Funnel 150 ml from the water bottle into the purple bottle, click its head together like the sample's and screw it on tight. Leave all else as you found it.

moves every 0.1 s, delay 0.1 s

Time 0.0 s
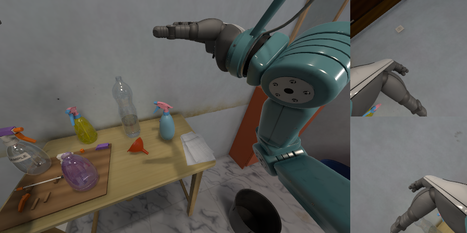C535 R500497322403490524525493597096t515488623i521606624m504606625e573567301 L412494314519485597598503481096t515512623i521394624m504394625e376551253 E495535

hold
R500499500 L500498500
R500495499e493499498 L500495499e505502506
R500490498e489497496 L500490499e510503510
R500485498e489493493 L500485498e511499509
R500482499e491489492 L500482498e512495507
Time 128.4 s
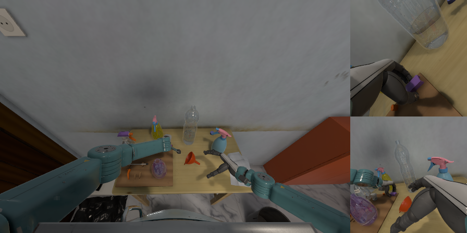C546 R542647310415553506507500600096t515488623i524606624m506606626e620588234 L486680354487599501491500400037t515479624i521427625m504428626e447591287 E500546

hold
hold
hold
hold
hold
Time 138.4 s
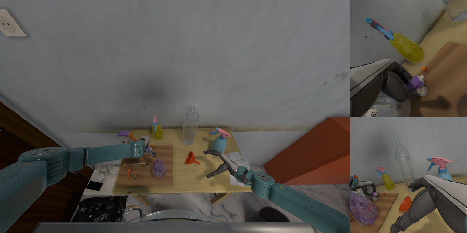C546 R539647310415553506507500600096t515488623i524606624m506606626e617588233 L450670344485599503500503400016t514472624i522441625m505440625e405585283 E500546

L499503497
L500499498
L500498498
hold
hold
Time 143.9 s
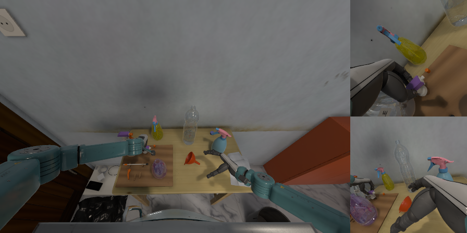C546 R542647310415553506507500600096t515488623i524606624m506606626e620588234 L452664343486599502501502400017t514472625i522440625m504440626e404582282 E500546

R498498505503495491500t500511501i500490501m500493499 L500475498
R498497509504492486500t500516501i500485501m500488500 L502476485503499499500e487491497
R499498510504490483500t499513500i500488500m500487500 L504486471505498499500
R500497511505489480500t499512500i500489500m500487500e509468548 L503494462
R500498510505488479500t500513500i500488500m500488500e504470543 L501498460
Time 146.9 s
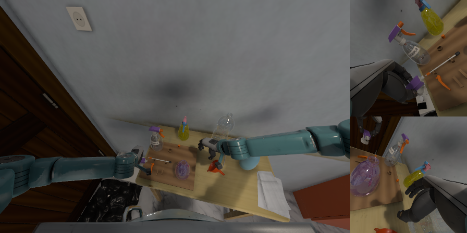C546 R536645325500600500445500584048t515516624i524578625m506578625e607555288 L447653316485599502502502400017t514472625i522440625m504440626e389579271 E500546

B503518549
B502513535
B501507519
hold
hold
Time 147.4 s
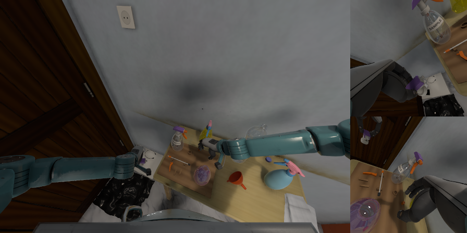C546 R539645325500600500446500584048t515516624i524578625m506578625e610555287 L450653317486599502501502400017t514472625i522440625m504440626e391579273 E500546

hold
hold
hold
R507513506501503500500t500505500i500495500m500495500 L507493505498500495500
R514527512502506500500m500490500 L515484511496501489500
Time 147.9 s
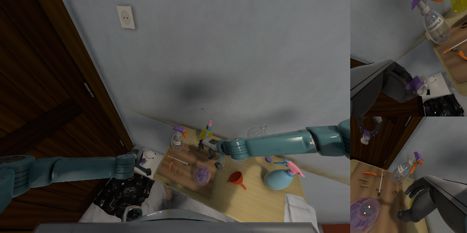C546 R541645326500600500448500586048t515516624i524578625m506578625e610555286 L451653320485599502499502400017t514472625i522440625m504440626e391579277 E500546

R517538519503507500500t500505500i500495500m500495500 L522476518493501483500
R514540525503506499500t500504500i500495500m500495500 L527470522491502479500
R503537533500501499500t500504500i500495500e474520513 L531467524490502476500
R492531539498496500500t500504500e462512524 L532467525490502475500
R486522539498494501500t500504499m500498499e459506525 L532467525490502475500
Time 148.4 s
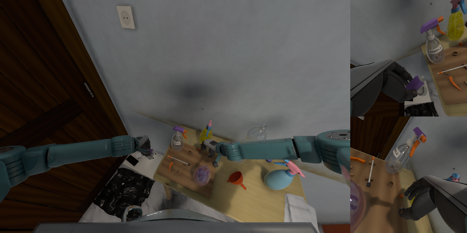C545 R547663337501600503456498590033t515522624i524570625m506570625e604566287 L464640329516598489495489401017t514472625i522440625m504440626e390573281 E500546

R487515531498494501500t500501500m500499500 L532467525490501475500
R493507518499496500500t500504499i500498499m500498499 L533467525490501475500
R498502507t501509498i500495499m500495499 L533467525490502475500
Rt500500501i500501500m500501500 L533468524490502475500
Rt500497501 L533468524490501475500
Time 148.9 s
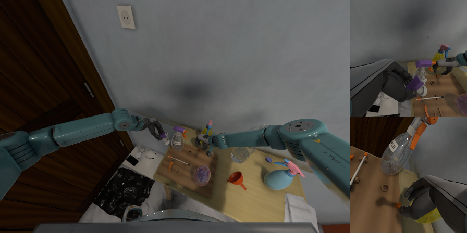C546 R542670350500600500448500586023t516528623i524566625m506566624e589568296 L483622341555578471484476404017t514472625i522440625m504440626e395568288 E500546

L532470523490501475500
L531472522491501477500
L525478517493501481500
L518484512495501487500
L510492506497500493500
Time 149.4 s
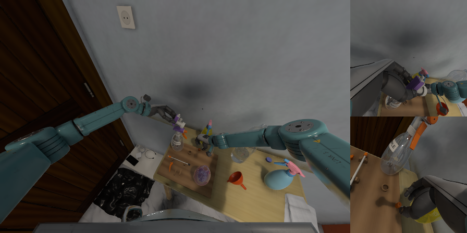C546 R542670350500600500449500586028t515526624i524568625m506569625e589568296 L500606352580544459470469410017t514472625i522440625m504440626e408573294 E500546

hold
hold
hold
hold
hold
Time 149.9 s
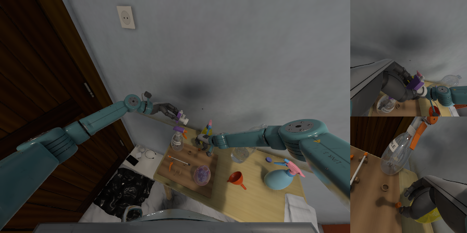C546 R542670350500600500449500586028t515526624i524568625m506569625e589568296 L503604354582538458468469410017t514472625i522440625m504440626e411574295 E500546

R500508500
R499517500
R498521500
R498518500
R499511499
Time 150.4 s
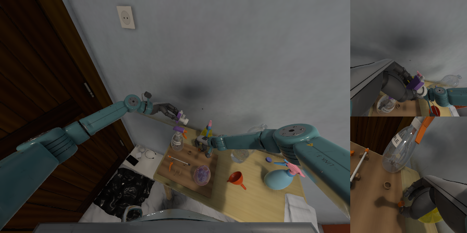C546 R542675350500600500449500586028t515526624i524568625m506569625e586573295 L503604354582538458468469410017t514472625i522440625m504440626e411574295 E500546

hold
hold
R501500500
hold
hold
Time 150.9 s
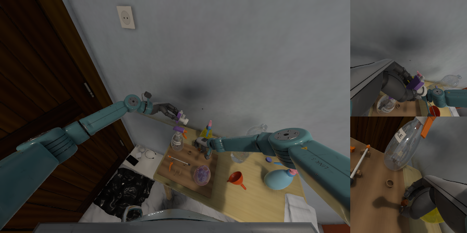C546 R541678350500600500449500586028t515526624i524568625m506569625e585576294 L503604354582538458468469410017t514472625i522440625m504440626e411574295 E500546

Rt500503500i500499500m500498500
Rt500505500i500496500m500496500
Rt500505500
Rt500505500i500496500m500496500
Rt500504500i500496500m500496500
